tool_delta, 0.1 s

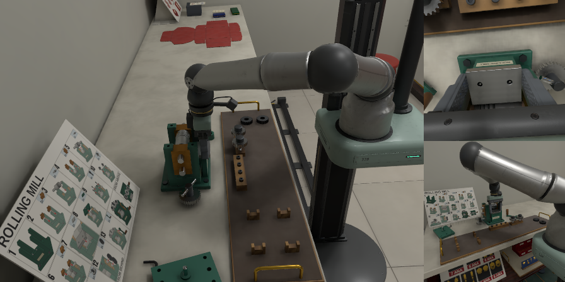R -62 614 879, -1 100 0, 1 0 -100, 72. Base. Camera 718, -4 56 83, 100 7 0

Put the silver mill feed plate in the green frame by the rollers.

R501501501499501500510 B500500500
